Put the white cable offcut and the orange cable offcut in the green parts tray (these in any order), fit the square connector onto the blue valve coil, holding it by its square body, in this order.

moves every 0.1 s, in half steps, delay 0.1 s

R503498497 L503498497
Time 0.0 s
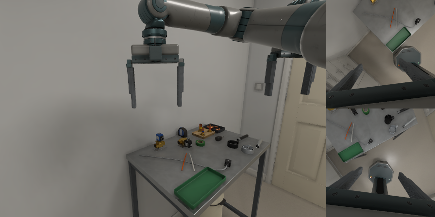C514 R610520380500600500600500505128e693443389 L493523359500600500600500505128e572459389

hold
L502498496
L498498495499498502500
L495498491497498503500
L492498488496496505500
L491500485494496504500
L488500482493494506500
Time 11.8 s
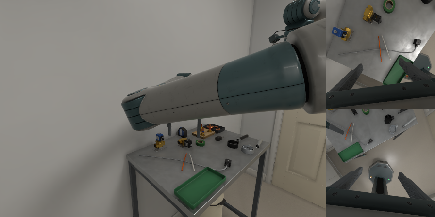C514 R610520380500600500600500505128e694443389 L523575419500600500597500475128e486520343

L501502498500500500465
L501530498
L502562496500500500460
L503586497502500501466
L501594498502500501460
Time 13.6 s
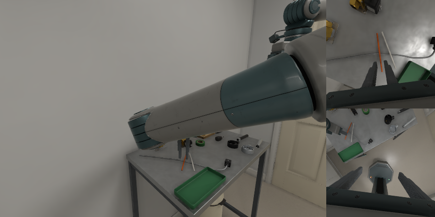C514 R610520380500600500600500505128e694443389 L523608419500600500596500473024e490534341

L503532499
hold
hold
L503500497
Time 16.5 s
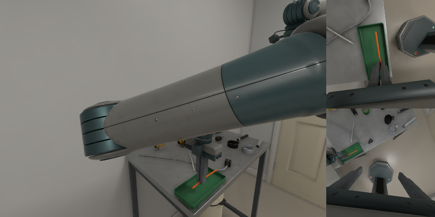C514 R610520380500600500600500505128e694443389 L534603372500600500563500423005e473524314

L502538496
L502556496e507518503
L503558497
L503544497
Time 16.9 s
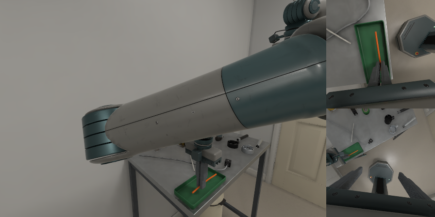C514 R610520380500600500600500505128e694443389 L534609372500600500564500423005e474526313

L503528497502500501515
hold
hold
hold
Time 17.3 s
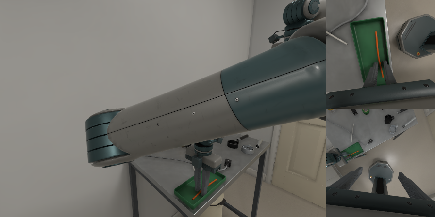C514 R610520380500600500600500505128e694443389 L534614372500600500564500423020e475528314

hold
hold
L501456503500498500500
L502420512500494500500
L504416538500484500500
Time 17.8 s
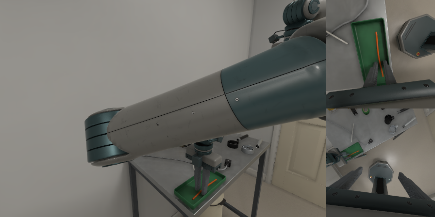C514 R609520380500600500600500505128e694443389 L534612372500600500564500423020e475527314

L506444565500472500500
L508474592500460500500
L506490606500454500503
L506498611500450500500
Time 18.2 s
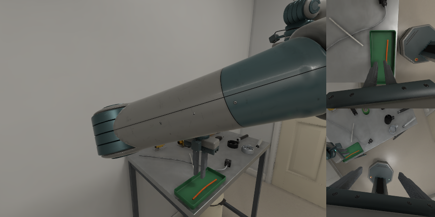C514 R610520380500600500600500505128e694443389 L534603383500600500576500435020e476526319

L506500613500450500500
L508500613500450500500
L508500613502450501500
L507500615502450501500
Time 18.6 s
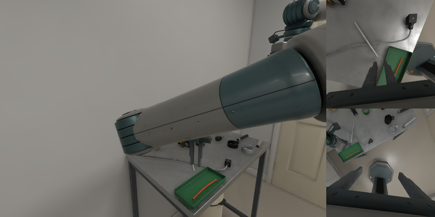C514 R609520380500600500600500505128e694443389 L535603402501600499591499459023e484532332

L507500615502450501500
L507500615502450501500
L505500608501452503500e567506579
L506500576501466503500e549500559
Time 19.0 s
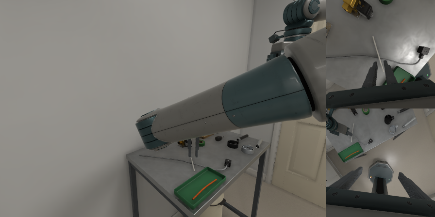C514 R610520380500600500600500505128e694443389 L535603422501600499599499487023e494535345

L503498540
hold
hold
hold
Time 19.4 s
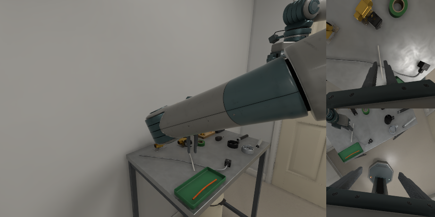C514 R610520380500600500600500505128e694443389 L536604429500600499600500498023e500535352

hold
L502524501502502501500
L501548503
L499562502502502501500
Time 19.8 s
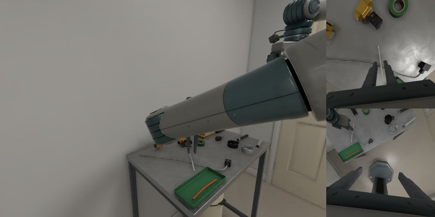C514 R610520380500600500600500505128e694443389 L536606429500600500600500498023e500535352

L499556502
L500542500
L503524499
L503510499
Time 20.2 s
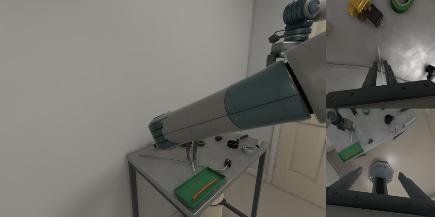C514 R609520380500600500600500505128e694443389 L535615430500600500600500497023e502539351

hold
hold
L502498496500500500477
hold
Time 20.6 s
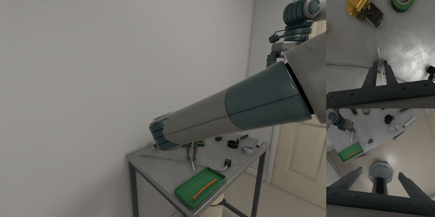C514 R610520380500600500600500505128e694443389 L535616430500600501600500497022e502540351

hold
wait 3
L503458497
L502424494500504500500
L501412481500512500500
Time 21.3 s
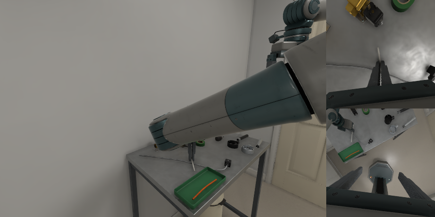C514 R610520380500600500600500505128e694443389 L535615430500600500600500497005e502540351

L502430464500520500500
L504458443500530500500
L505480431500536500500
L504494422498542499500
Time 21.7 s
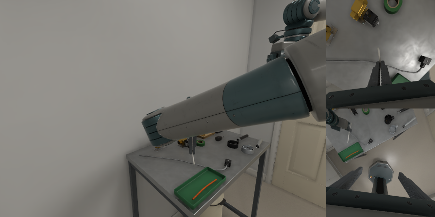C514 R610520380500600500600500505128e694443389 L535603425500600501599500488005e497535348

L505500420498544499500
L505500420498544499500
L507500421498544499500
L505500420500544500500e465482458
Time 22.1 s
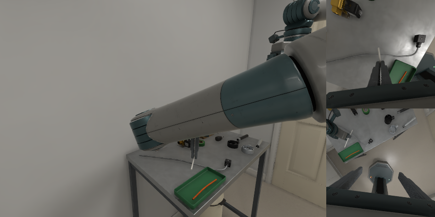C514 R609520380500600500600500505128e694443389 L536603411500600501592500461005e488534338

L505500420500544500500
L505500420500544500500
L505500420498544499500
L505500420498544499500
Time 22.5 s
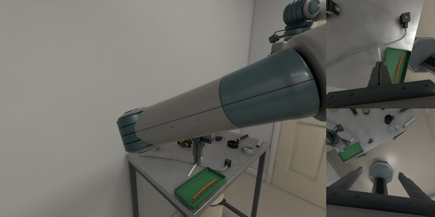C514 R610520380500600500600500505128e694443389 L537603400500600501581501441005e484531332

L503500424498542499500
L503498445498530499500
hold
hold
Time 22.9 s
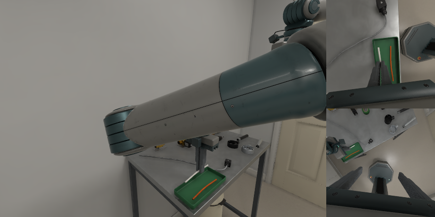C514 R609520380500600500600500505128e694443389 L537603388500600501565500424005e479528325

hold
hold
L503498497
L503508497
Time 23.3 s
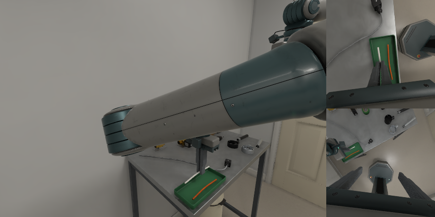C514 R610520380500600500600500505128e694443389 L537603386501600500563500423005e479528324

L503528497502500501500
L503548497
L503558499
L501552498
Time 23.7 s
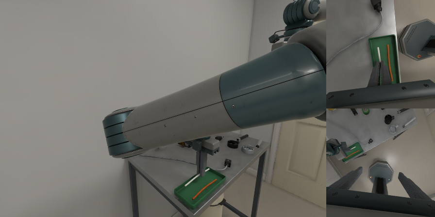C514 R610520380500600500600500505128e694443389 L537607386501600500563500423005e480530324

L501536498
L501518498502500501515
hold
L503500497
